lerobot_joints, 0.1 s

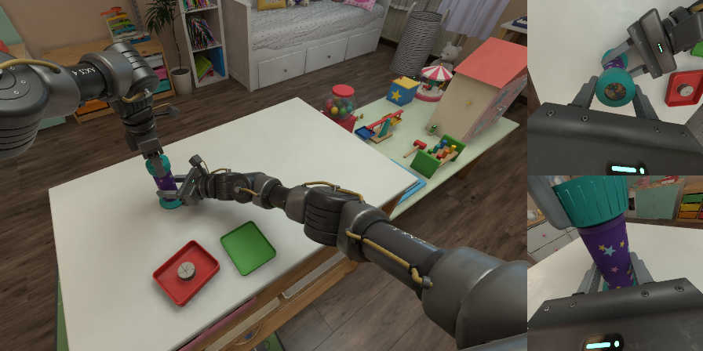R joints 56 -4 -77 39 -10 19 -131, 681 173 843, 38 89 -24, 92 -39 0, 49. L joints 101 1 -132 47 -65 37 -112, 679 171 935, -1 0 -100, -95 -32 1, 59. Torso joints 730. Camera 129 -15 1426, 67 -13 -73, -19 -98 0
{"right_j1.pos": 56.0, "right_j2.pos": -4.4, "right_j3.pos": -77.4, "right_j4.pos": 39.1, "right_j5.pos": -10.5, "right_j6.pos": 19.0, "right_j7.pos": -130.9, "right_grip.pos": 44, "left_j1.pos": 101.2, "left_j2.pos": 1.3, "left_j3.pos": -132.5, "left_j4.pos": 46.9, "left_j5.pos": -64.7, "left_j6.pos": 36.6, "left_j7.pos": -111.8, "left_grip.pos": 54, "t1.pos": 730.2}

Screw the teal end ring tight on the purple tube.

{"right_j1.pos": 56.0, "right_j2.pos": -4.4, "right_j3.pos": -77.4, "right_j4.pos": 39.1, "right_j5.pos": -10.5, "right_j6.pos": 19.0, "right_j7.pos": -130.9, "right_grip.pos": 77, "left_j1.pos": 101.2, "left_j2.pos": 1.2, "left_j3.pos": -132.6, "left_j4.pos": 46.7, "left_j5.pos": -64.8, "left_j6.pos": 36.7, "left_j7.pos": -111.9, "left_grip.pos": 73, "t1.pos": 730.2}
